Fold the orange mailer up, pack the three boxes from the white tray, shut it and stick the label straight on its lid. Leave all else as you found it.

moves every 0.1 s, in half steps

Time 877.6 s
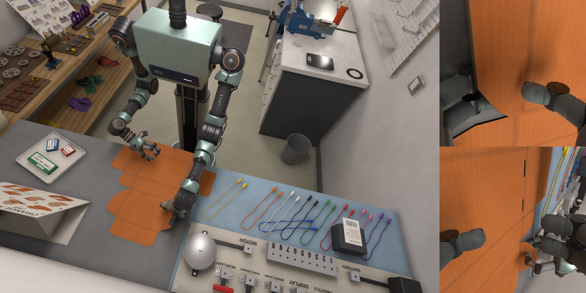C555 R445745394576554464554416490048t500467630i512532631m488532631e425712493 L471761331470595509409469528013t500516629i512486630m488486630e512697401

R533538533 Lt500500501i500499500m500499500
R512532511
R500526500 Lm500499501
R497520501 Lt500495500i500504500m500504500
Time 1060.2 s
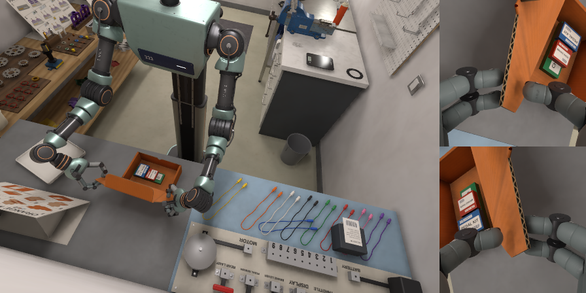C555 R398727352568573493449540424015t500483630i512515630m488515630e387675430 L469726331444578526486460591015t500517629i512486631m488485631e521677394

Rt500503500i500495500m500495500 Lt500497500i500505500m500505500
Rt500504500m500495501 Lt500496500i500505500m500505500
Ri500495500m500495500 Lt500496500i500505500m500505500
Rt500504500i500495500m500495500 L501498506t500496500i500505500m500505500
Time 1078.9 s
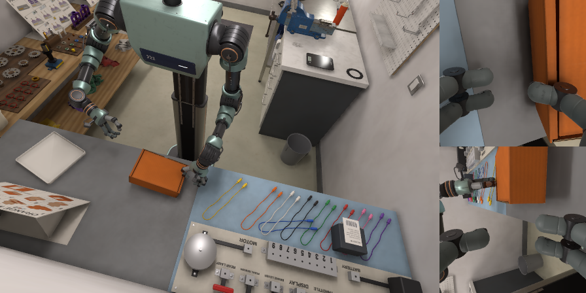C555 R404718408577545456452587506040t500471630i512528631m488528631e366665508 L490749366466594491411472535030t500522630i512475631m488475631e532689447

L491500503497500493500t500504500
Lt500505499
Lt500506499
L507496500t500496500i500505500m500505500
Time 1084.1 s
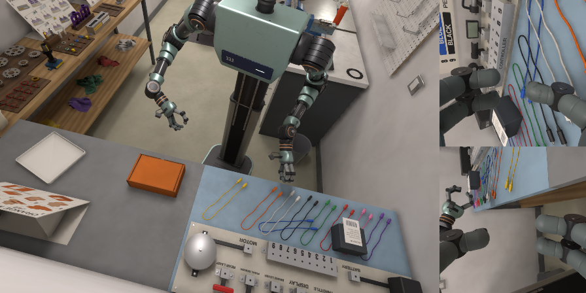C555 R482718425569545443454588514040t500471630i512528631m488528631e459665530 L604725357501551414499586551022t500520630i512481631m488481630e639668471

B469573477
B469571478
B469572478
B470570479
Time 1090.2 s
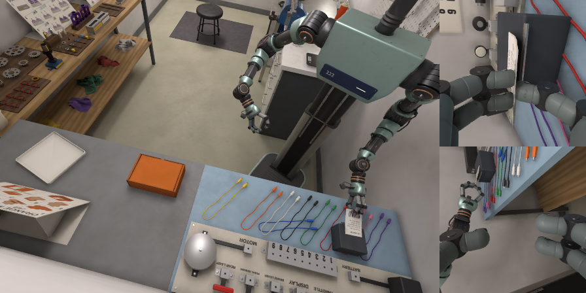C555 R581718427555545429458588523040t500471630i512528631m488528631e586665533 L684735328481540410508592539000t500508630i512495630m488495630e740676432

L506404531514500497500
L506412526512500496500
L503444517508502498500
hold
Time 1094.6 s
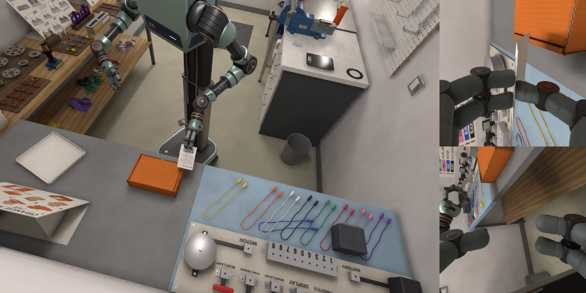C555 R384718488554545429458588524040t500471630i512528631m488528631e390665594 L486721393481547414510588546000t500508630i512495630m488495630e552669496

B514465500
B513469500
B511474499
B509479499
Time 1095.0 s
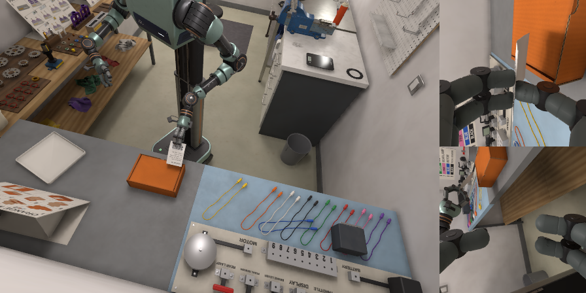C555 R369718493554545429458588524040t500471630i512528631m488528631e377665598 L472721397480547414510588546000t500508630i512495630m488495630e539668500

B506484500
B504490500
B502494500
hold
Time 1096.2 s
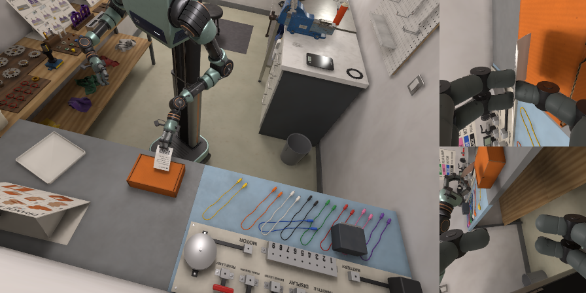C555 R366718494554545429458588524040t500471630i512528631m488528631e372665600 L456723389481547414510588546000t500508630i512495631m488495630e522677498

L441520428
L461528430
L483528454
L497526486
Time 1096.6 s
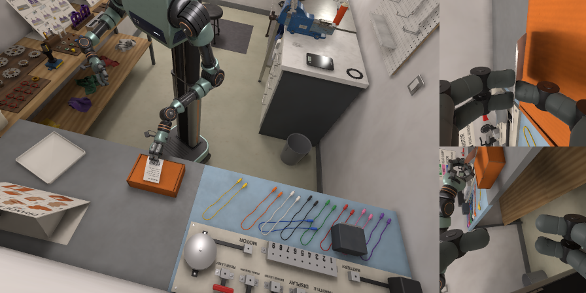C555 R366718494554545429458588524040t500471630i512528631m488528631e372665600 L449728377481547414510588546000t500508630i512495631m488495630e512685487

L504522505
L503518507503500499500
L503518507511500498500
L504522508522500496500
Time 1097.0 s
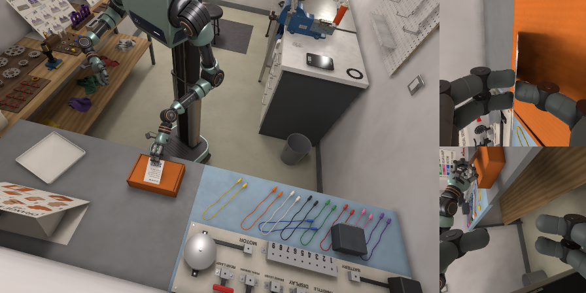C555 R366718494554545429458588524040t500471630i512528631m488528631e372665600 L449733379481551416511586550000t500508630i512495631m488495630e511685486

L504522508529500493500
L503520507533500491500
L501522506537500492500
L502522504539500493500
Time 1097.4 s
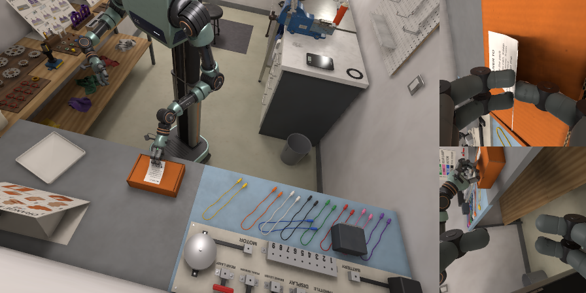C555 R366718494554545429458588524040t500471630i512528631m488528631e372665600 L449737380484568429515573567000t500508630i512495631m488495630e511686481

L502512504528500495500
L502504501
hold
hold
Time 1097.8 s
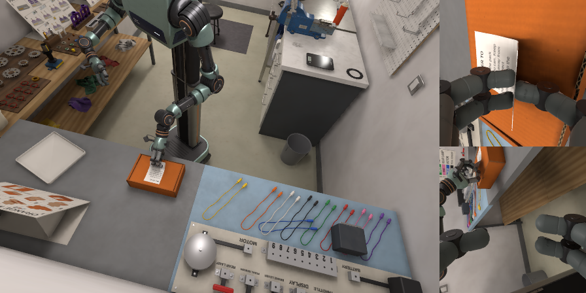C555 R366718494554545429458588524040t500471630i512528631m488528631e372665600 L449740381486577438517564575000t500508630i512495631m488495630e511686476

hold
hold
L502498501
L503498502
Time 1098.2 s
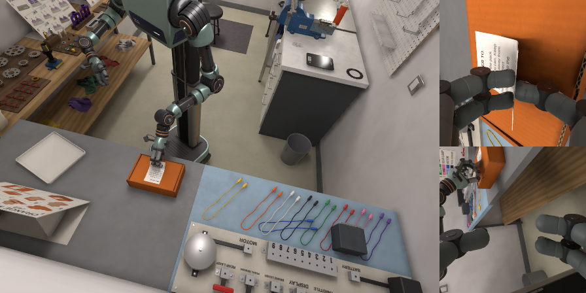C555 R366718494554545429458588524040t500471630i512528631m488528631e372665600 L449739381486577437517564575000t500508630i512495631m488495630e511686476

hold
hold
L501498498507500497500t500494495i500503499m500503499
L501500496518500495500t500498499i500501500m500501500
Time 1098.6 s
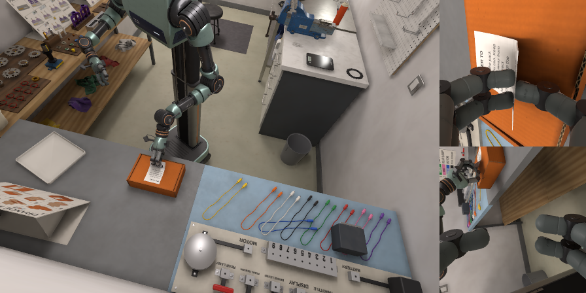C555 R366718494554545429458588524040t500471630i512528631m488528631e372665600 L450739381486578438517563576000t500508630i512495631m488495630e511686475

L500504493533500494500t500501500i500499500m500499500
L500508493545500492500t500502500i500498500m500498500
L500512493554500489500t500503500i500496500m500496500
L501514496557500488500t500505500i500495500m500495500
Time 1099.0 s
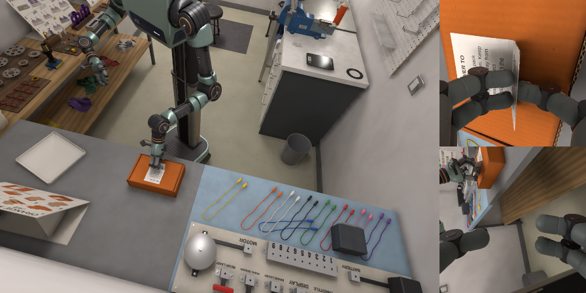C555 R366718494554545429458588524040t500471630i512528631m488528631e372665600 L449742380492592463520538590000t500510629i512494631m488493631e508686461

L502516497560500488500t500514501i500487500m500487500
L501520498558500486500t500517501i500488500m500488500
L501520498555500487500t500516501
L500514500548500490500t500510500
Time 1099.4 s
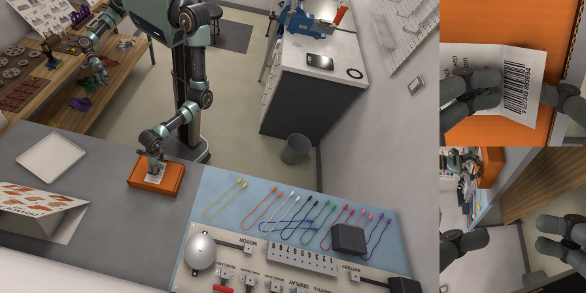C555 R366718494554545429458588524040t500471630i512528631m488528631e372665600 L450746381501600506522494597027t500526629i512482630m488482630e497684443

L502506501531500494500
Lt500514499i500485501m500486501
L503504509503500499500t500515499i500482502m500482502
Lt500515499i500480502m500480502
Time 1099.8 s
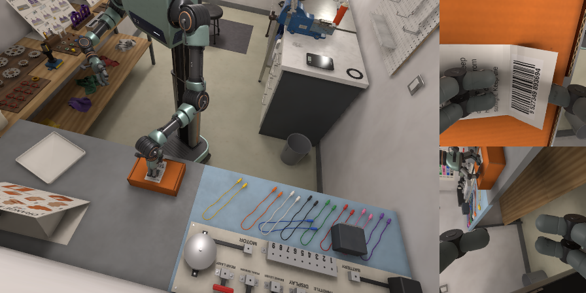C555 R366718494554545429458588524040t500471630i512528631m488528631e372665600 L449745381503599515522485596043t500535629i512475628m488475628e493682437

L505504511t500511500i500483502m500483502
L505506511t500508502i500485503m500485503
L505506511t500502504i500493503m500493503
L506506512t500494502i500502502m500501502
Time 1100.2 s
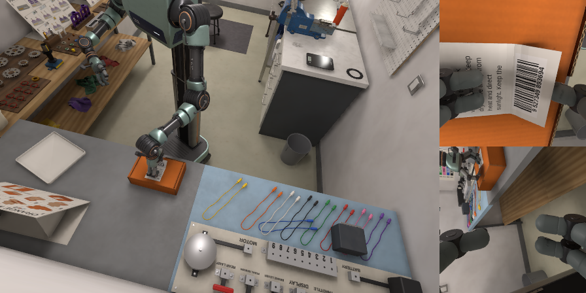C555 R366718494554545429458588524040t500471630i512528631m488528631e372665600 L450745382503599514522485597056t500540632i512466629m488466629e493682438

L505506513t500489500i500506501m500506501
L506508512t500487498i500509500m500509500
L505508511
L505504506498500499500t500496498
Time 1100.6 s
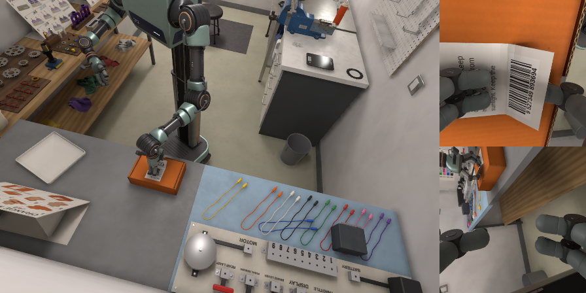C555 R366718494554545429458588524040t500471630i512528631m488528631e372665600 L450745383503599515522485596038t500528631i512473629m488473629e494682439

L503496499483500503500t500499497i500500501m500500501
L500488490471500507500t500501498i500498501m500498501
L499490484475500505500t500505501i500495502m500495502
L498498482489500502500t500505501
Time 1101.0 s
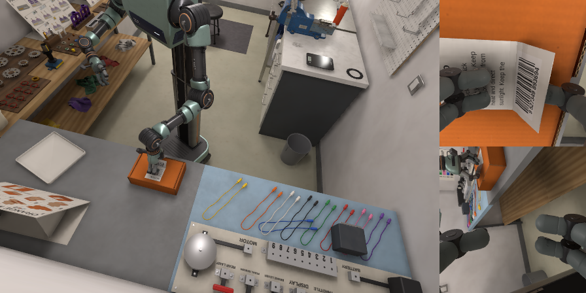C555 R366718494554545429458588524040t500471630i512528631m488528631e372665600 L450744381500600500522500598040t500529629i512472630m488472630e498684444

L497510486
L498516492i500498500
hold
L502504501
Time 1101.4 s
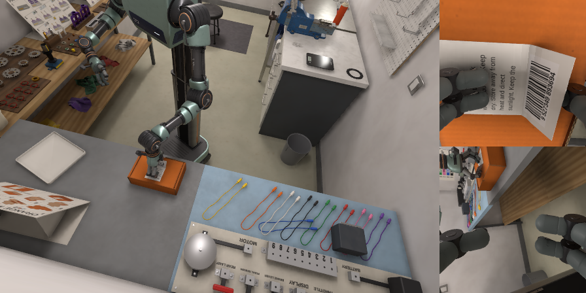C555 R366718494554545429458588524040t500471630i512528631m488528631e372665600 L449746379500600500522500598044t500532629i512471630m488471630e497683443

L501494496m500497501
L499484484i500497501
L493486461i500498501
L490496444m500499500
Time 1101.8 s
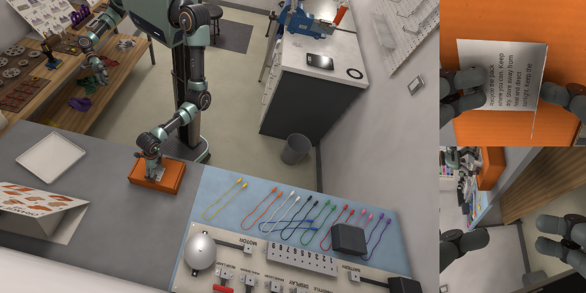C555 R366718494554545429458588524040t500471630i512528631m488528631e372665600 L448744374500600500522500598047t500532629i512468631m488468631e495682440

L492508458i500501500m500501500
L496514481i500501500m500501500
L501512498
hold
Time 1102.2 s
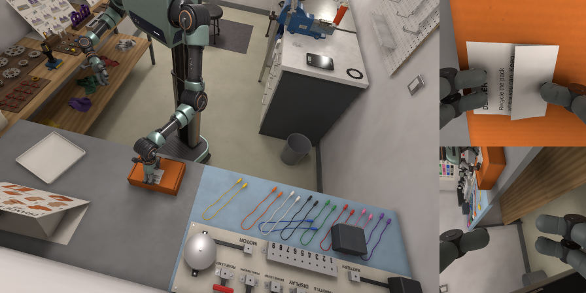C555 R366718494554545429458588524040t500471630i512528631m488528631e372665600 L447745369500600500522500598047t500533629i512469630m488469630e491680435

Lt500498501
hold
Li500499501m500499501
Lt500498501
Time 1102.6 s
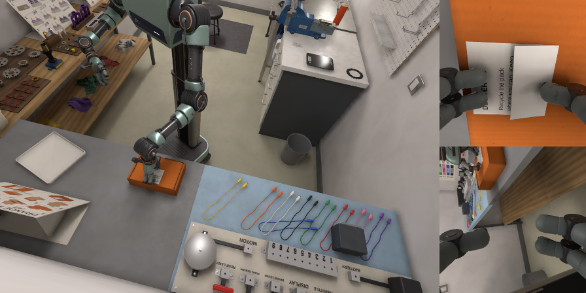C555 R366718494554545429458588524040t500471630i512528631m488528631e372665600 L447745369500600500522500598046t500533629i512470630m488470630e491680435

L502502504
L506474516494500501500
L508444530488500504500
L514438551477500506500
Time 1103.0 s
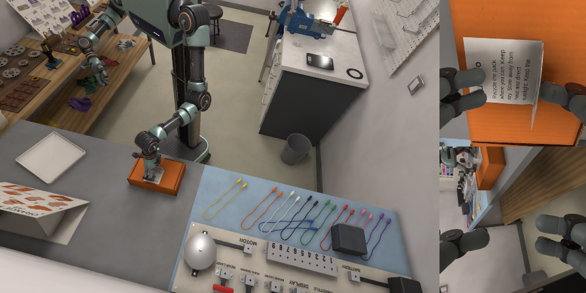C555 R365718493554545429458588524040t500471630i512528631m488528631e372665600 L448738372499600494522506597046t500531630i512469631m488469631e495682439

L517448570468500507500
L519462579463500508500t500501500
L519466579463500508500
L518468580462500510500
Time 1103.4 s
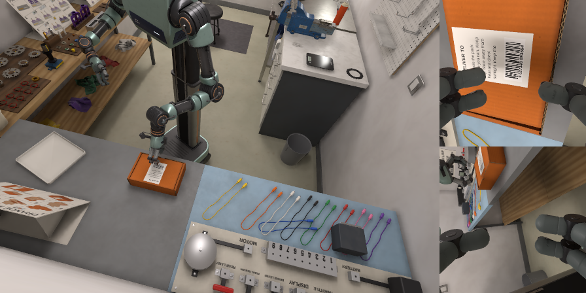C555 R366718494554545429458588524040t500471630i512528631m488528631e372665600 L451730387493595469521532592046t500532630i512469631m488469631e510685458

L515468576462500510500
L515468576462500510500
L516470572464500507500
L513480545476498503500
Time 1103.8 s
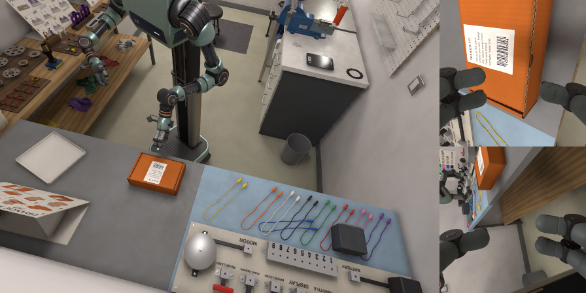C555 R366718494554545429458588524040t500471630i512528631m488528631e372665600 L454724402488583446518556581047t500532630i512469631m488469631e517683487

L506490519
hold
hold
hold
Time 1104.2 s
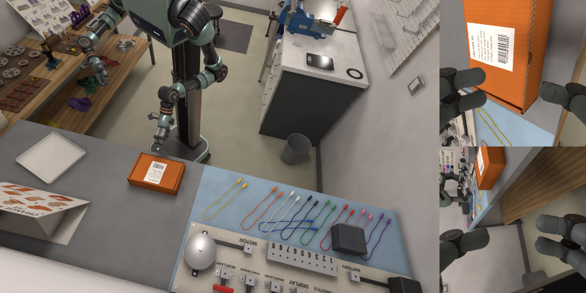C555 R366718494554545429458588524040t500471630i512528631m488528631e372665600 L454723402488582444518557580047t500532630i512469631m488469631e515682493

hold
L502500504
hold
hold
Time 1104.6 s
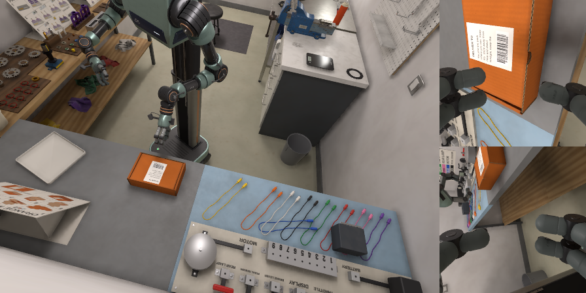C555 R366718494554545429458588524040t500471630i512528631m488528631e372665600 L454724403488582444518557580047t500532630i512469631m488469631e515682493

hold
hold
hold
L503500499
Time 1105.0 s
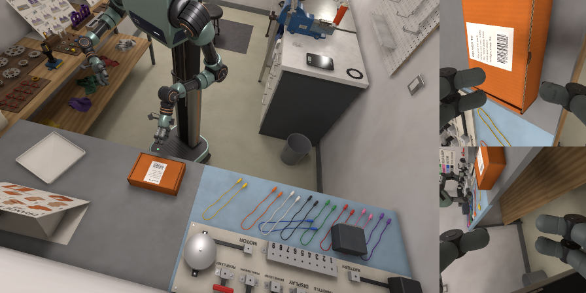C555 R366718494554545429458588524040t500471630i512528631m488528631e372665600 L454724402488582444518557580047t500532630i512469631m488469631e515682493

hold
hold
hold
hold
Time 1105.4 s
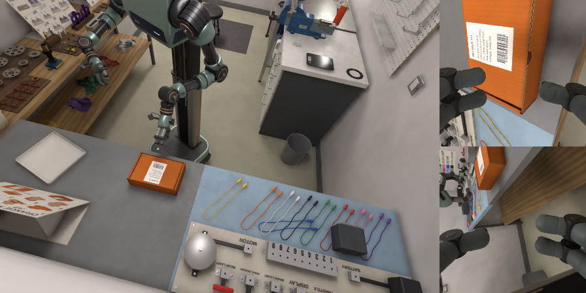C555 R366718494554545429458588524040t500471630i512528631m488528631e372665600 L454724402488582444518557580047t500532630i512469631m488469631e516682493

hold
hold
hold
hold
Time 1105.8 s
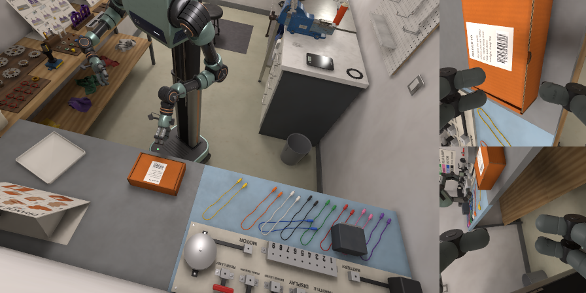C555 R366718494554545429458588524040t500471630i512528631m488528631e372665600 L454724402488582444518557580047t500532630i512469631m488469631e516682493

done
